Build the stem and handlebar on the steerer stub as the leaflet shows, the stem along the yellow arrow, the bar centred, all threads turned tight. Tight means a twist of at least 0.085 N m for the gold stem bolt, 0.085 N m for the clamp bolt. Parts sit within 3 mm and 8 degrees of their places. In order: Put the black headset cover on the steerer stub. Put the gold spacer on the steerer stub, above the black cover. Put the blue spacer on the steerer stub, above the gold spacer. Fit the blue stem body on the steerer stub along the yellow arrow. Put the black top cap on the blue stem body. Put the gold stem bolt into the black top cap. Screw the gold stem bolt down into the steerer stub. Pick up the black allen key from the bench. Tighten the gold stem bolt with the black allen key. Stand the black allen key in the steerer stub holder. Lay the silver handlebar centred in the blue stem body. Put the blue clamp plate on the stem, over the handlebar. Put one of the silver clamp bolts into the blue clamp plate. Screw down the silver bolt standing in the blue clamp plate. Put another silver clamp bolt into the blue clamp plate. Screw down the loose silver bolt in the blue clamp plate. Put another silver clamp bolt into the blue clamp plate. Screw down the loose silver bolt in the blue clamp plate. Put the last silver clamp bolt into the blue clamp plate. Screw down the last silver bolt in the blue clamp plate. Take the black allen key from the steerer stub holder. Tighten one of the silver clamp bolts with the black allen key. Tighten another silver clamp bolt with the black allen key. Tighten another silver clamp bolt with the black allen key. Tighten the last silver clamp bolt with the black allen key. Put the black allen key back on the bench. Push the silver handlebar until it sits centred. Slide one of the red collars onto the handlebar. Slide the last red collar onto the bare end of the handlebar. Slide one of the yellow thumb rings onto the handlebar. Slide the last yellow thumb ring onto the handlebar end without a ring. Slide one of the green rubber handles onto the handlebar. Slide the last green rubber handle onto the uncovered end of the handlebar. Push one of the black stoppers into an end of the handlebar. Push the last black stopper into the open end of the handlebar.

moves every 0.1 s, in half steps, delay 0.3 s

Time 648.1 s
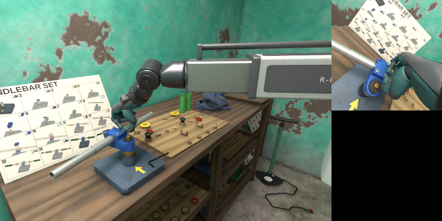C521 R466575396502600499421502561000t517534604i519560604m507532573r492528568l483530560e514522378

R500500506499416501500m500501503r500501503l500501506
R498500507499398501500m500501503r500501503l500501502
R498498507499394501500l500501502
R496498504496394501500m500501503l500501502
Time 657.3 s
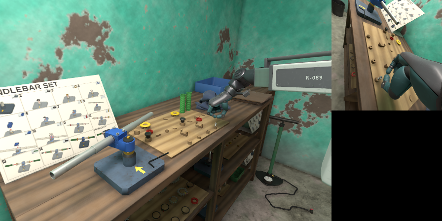C521 R562593468500600499400500495000t517535604i519559604m507534581r492531572l483531564e598538451

Rm500501503r500500503l500501505
Rm500501502r500500502
R500510500t500501500
R500528500t500504499i500497499m500499498r500499498l500500499
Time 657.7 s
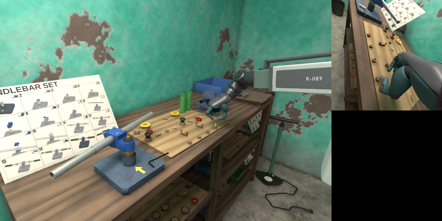C521 R562595468500600499400500495005t517531604i518565605m506536586r492531577l482532568e598539451

R501532501t500503500i500498500m500500501r499500500l500500501
Rt500504500i500496499m500500501
Ri500496499r500500501
Ri501496499
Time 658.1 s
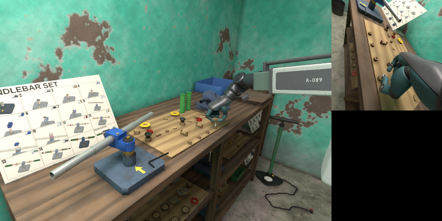C521 R562599468500600499400500495001t517533604i518564604m506536586r491531577l482532569e598542451

Rt500502500i501496499
Rt500502500i500496499r500500499
Rt500503500
Rt500503500i500497500
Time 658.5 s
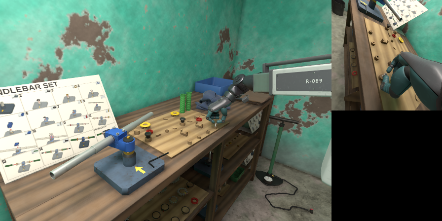C521 R562599468500600499400500495000t517536604i519559604m506536587r491531579l482532570e599543451

Rt500503500i500497500
Rt500503500i500497499
R499502501t500499499i500499499m500500499
Rt501502497i501496497m500499497r500499496l501500498
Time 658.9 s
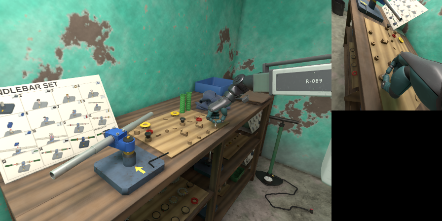C521 R562599468500600499400500495000t517539604i519556604m506536587r491531578l482532570e599543451

Rt501503497m500498496l502499496
Rt501505498i501495498m500498496r500499496
Rm500498496r500499496l502499496
Rm500498496r500499496l501499496
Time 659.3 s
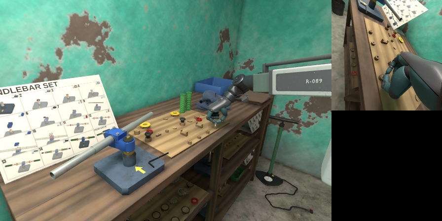C521 R562600468500600499400500495000t518538603i519555603m506535585r491531576l482531568e598543451

Rt500505497i501496497m500499496r500499496l501499496
Rm500499496r500499496l501500496
Rm500499496r500499496l501500497
R501496501m500499496r500499496l501500497
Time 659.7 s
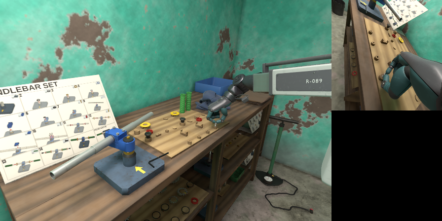C521 R562599468500600499400500495000t518539604i520555603m506533580r492530572l483530563e598543451

R500488500m500499496r500499496
R499482501
R500480503t500504498m500500497r500500496l500501499
R500484503
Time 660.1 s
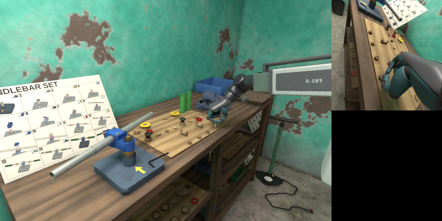C521 R562598468500600499400500495000t518539604i520555603m507532575r492528568l484530559e598542451

hold
Ri500495497m500501498r500500497l500501499
hold
hold
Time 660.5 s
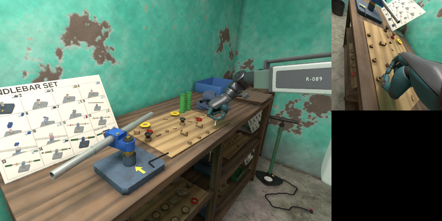C521 R562595468500600499400500495000t518539604i520555603m507532572r492528566l483531557e598539451

R486488491500498500500
R468476481500496500500
R445474464500492500500
R427476451500488500500
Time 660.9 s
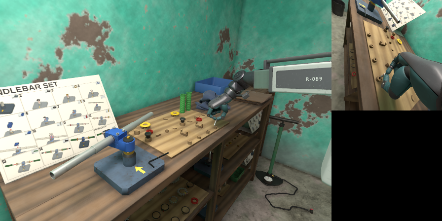C521 R561594467500600499400500494000t517538604i519555603m507533570r492528564l483531556e597538450

R418478445500486500500
R416478445499486501500t501506496i501496498m500500499
R416476445499488501500
R416476445499488501500
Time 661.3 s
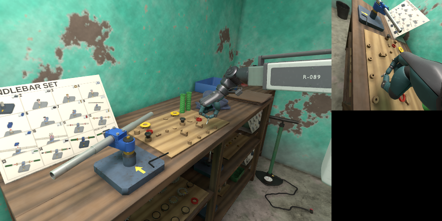C521 R546589457501600500401501486000t517538604i519554603m507533570r492528564l483531556e585533444

R416476445499488501500
R416478445499486501500
R416478445499486501500
R417476446499488501500
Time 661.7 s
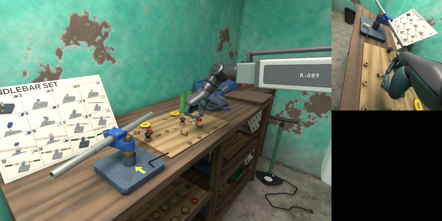C521 R528583445501600499403501477000t518539604i520555603m507533570r492528564l483531556e569529436

R418476445499488501500
R418478445500486503500
R417476446500486503500
R417476446499488501500
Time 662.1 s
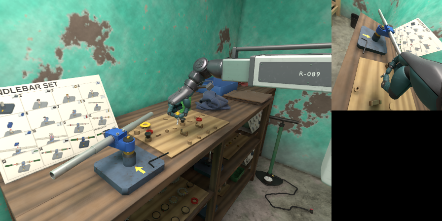C521 R509578432502600499406501467000t518539604i520555603m507533570r492528564l483531556e552525428

R417478446499488501500
R417476446497488503500
R417476446497488503500
R417476446499488501500
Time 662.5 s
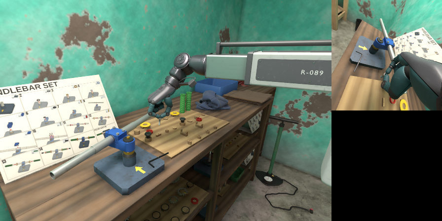C521 R490573419502600500409501458000t518539604i520555603m507533570r492528564l483531556e534521421

R417476446499486501500
R417476446500486503500
R418476445500488503500
R424480448499490501500
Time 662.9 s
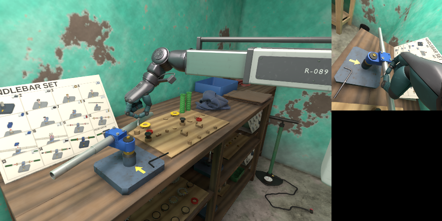C521 R471568407502600499414501449000t518539604i520555603m507533570r492528564l483531556e515517414

R445498464499492501500
R469516482499494501500
R487514495
R497504500
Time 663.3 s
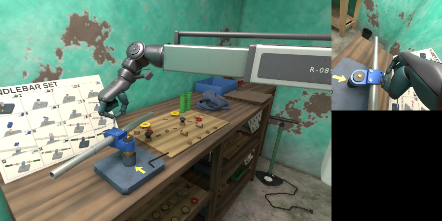C521 R456565397502600499418501442000t518539604i520555603m507533570r492528564l483531556e501514408

hold
hold
hold
hold
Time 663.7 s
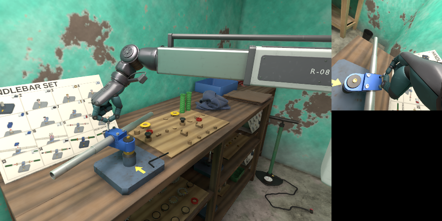C521 R454567395501600499419500441000t518539604i520555603m507533570r492528564l483531556e497516406

hold
R503498503
hold
R501498504
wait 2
R501500501500500494500
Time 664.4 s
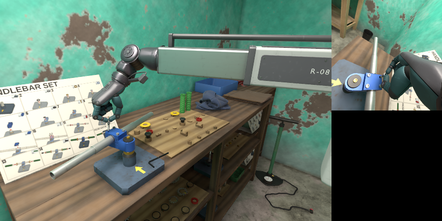C521 R454567395501600499419500441000t518539604i520555603m507533570r492528564l483531556e497516406

R499502501499500487500
R499502501498500486500
R499500501499502487500
hold
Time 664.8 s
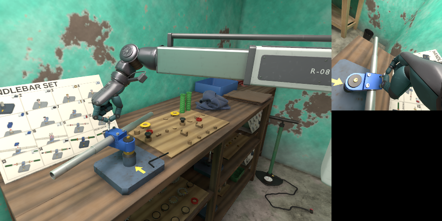C521 R454567395506600498419504441000t518539604i520555603m507533570r492528564l483531556e495515406

R501500501500500497500
hold
hold
R497502503499500496500
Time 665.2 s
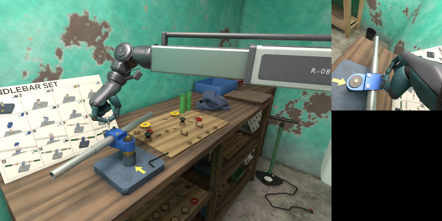C521 R454567395512599498419508441000t518539604i520555603m507533570r492528564l483531556e492515406

R493504501497500491500
R494504500
R499504501497500497500
R501506501499500499500
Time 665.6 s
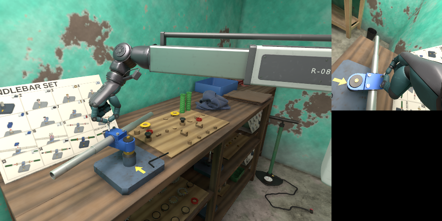C521 R453568395515599497420511441000t518539604i520555603m507533570r492528564l483531556e489515407

R500506503
R501504501
hold
hold
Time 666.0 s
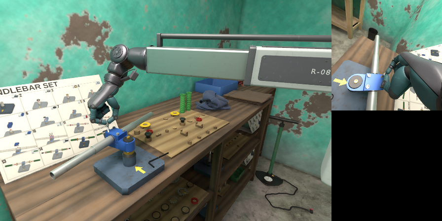C521 R453569395517599497420511441000t518539604i520555603m507533570r492528564l483531556e488516407

hold
R500504503
R500510503
R501512501
R501512501
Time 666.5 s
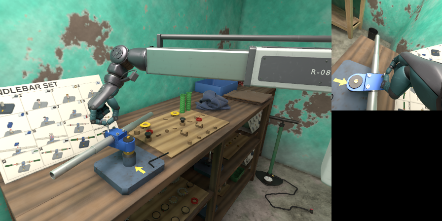C521 R453570395516599497420511441000t518539604i520555603m507533570r492528564l483531556e488517407

R500512503
R500510503
R501506501
hold
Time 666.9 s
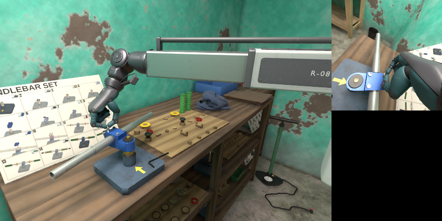C521 R453573395516599497420511441000t518539604i520555603m507533570r492528564l483531556e488519407

hold
Rt500503499i500498499
Rt500501500i500500501r500500499
Rt500499500i500501500r500500499
Ri500501500r499500500
Rt500498500i500502500r499500500
Rt500498500r501500500
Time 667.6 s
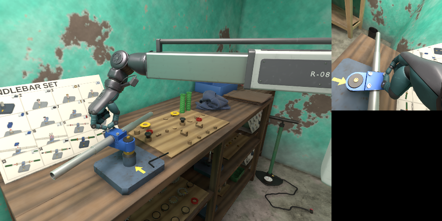C521 R453574395516599497420511441000t518538604i520555603m507532570r492528564l483531556e488520407

Rt500495500i499505501m500500501r500500501l500500501
Rt500497500i499505501m500501508r500501505l500499505
Rm500502509r499501506l500500509
Rm500501507l500501510
R500500503500496503500m500500507r499502506
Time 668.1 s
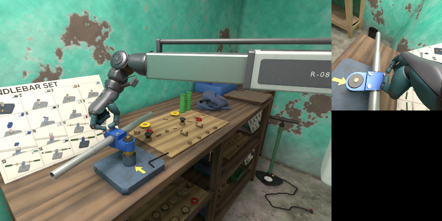C521 R453574395516599497420511441000t518534604i519559604m507533572r492528566l483531557e488520407

R500500503500488506500m500501506r500502505l500501504
R501498501500480508500m500501505r500501503
R501498501500476511500m500501503r500501503l500501502
R500500503498474513500m500501503l500501502
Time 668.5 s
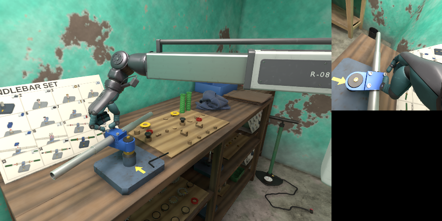C521 R453574395515599497422510438000t518534604i519561604m507533582r491531575l482532566e488520408

R499500501498472513500l500501503
R501498501500474511500m500501502l500500503
R501498501500478508500m499501501l500500501
R500500503500486506500l500500501
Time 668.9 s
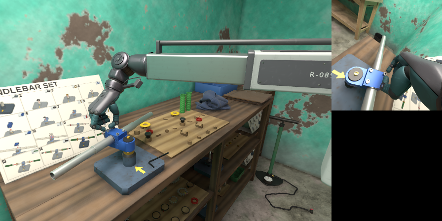C521 R452574395507600499433503425000t518534604i519561604m507535585r491532578l482532568e488521409

R500500503498494504500
hold
R501498501500500500500
hold
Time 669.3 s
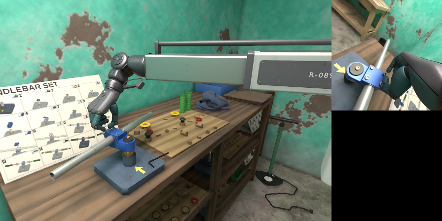C521 R452574395500600499445499417000t518534604i519561604m506536586r491532578l482532570e488522411

hold
R504500499
R506500497t500503500i500497500
R504498499t500505500i500496499
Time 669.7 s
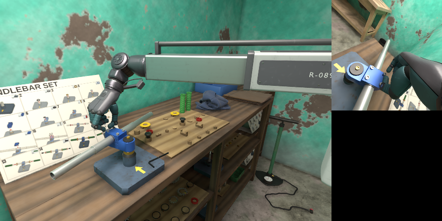C521 R452574395500600499445499417000t518534604i519561604m506536586r491532578l482532570e488522411

Ri501495499
Rt500501500i501495499
Rt500498500i501496499
Rt500499499i500500499
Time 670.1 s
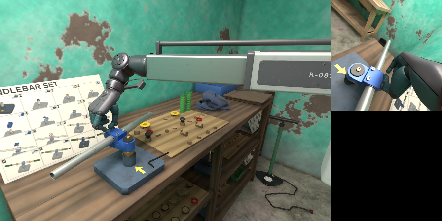C521 R453574394500600499445499417000t518537604i519558604m506536586r491532578l482532570e488522410

Rt500503498i500497498m501500498r500499497l501500499
Rt500506497i500496498m501498496r500499496l501499496
R503500503500524500500m501498496r500499496l502499496
R503500503501570499500i501496498m500498496r500499496l502499496
R503500503501600499500m500498496r500499496l501499496
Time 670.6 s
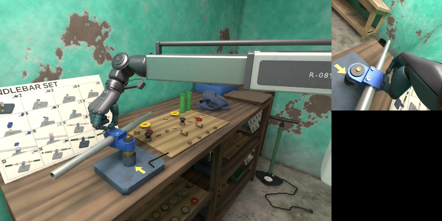C521 R453574394500600499445499417000t518537604i520554602m506536585r491531578l482532569e488522410

R504500502500608500500t501504498m500499496r500499496l501499496
R504500502501608501500m500499496r500499496l501499496
R503500500501608501500i501495497m500499496r500499496l501500496
R504500499501610501500m500499496r500499496
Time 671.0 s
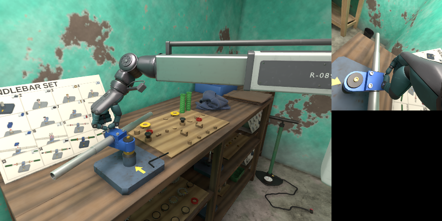C521 R453574394502600499409502458000t517538604i520555603m507533580r492530573l483531564e501521399

R503502497503610500500m500499496r500499496
R501502499503608500500m500499496r500499496l500500498
R499500499503608500500
R499500499503610500500m500500497r500500496l500501499
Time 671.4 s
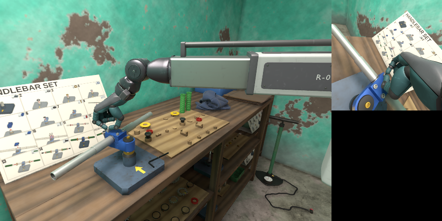C521 R454574395502600498408503539000t517538604i520555603m507532575r492529569l484530559e504521380

R499502499504610499500
R497502500503610497500
R497502500500610497500t502504498m500501499r500501497
R496502501500610497500
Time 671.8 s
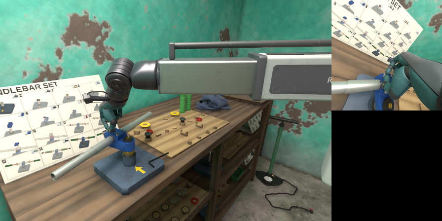C521 R455574394501600498466502594000t517538604i520554603m507531571r492528566l483531557e490522366

R496502501500610497500
R497500503500586497500t501502499i500498498r500500499
R497500503500540497500t499500500i500499500m500499500r500500501l500500501
R498500504500510497500t500499500i500501500l500500501
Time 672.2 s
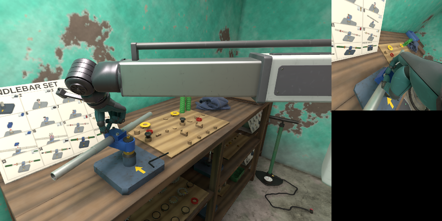C521 R455574393500600499546501589000t516538604i520554603m507532570r492529564l483531556e467522366

Rl501500500
Rt500498500i500501500l501500500
Rt500498500i500502500
Rt500495500i499506501m500501504r500500502l500500502
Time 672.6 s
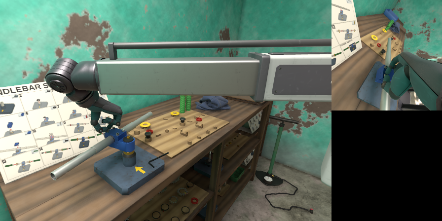C521 R454574393501600499569500572000t516538604i520555603m507532570r492529565l483531557e462522368

Rt501497500m500502509r499501505l499500505
Rt501499500i499504501m500502509r499501506l499500510
Rm500503509l499500506
R501500501500476500500i499500500m499503508r500501503l500501508
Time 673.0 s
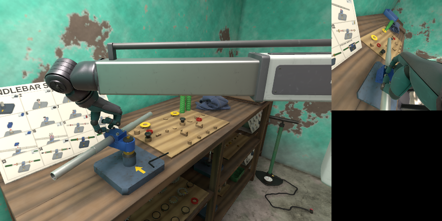C521 R454574393501600499569500572000t516534604i520559604m507532572r492529566l483531557e462522369

R501500504499432501500i499500500m499502506r500501503l500501506
R503500506499402501500m500502504r500501503
R504498504500392500500m500501502r500501503
R503498503501390501500r500500502l500501502
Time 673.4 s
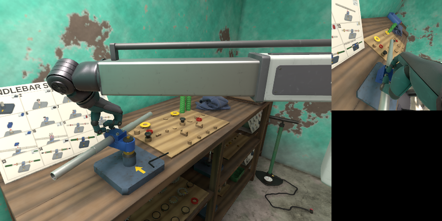C521 R454574393501600499550501586000t517534604i519561604m506535585r492531574l482531567e468522366

R500498503500390503500r500500502
R500498503500390503500
R500498506500390503500
R501498504497390503500
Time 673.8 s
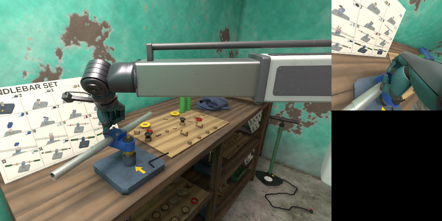C521 R454574394503600499471502596000t517534604i518562604m506536586r492531578l482532570e490522366

R498498504497390503500
R498498504498392504500
R498498504497392503500
R498498504497390503500
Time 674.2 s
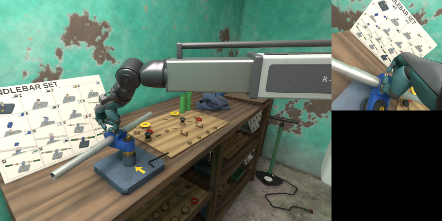C521 R454574394503600500410503543000t517534604i518561604m506536586r492531578l482532570e504521381

R497498503497390503500
R496498501496390501500
R497496500494390500500
R499496501496414501500
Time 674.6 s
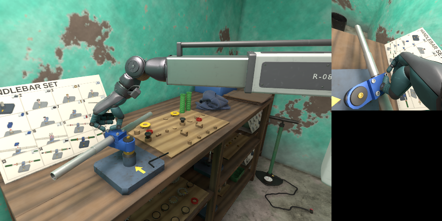C521 R453574394501600501407502462000t517534604i518561604m506536586r492531578l482532570e501522399

R500498503497458500500
hold
R501498501
hold
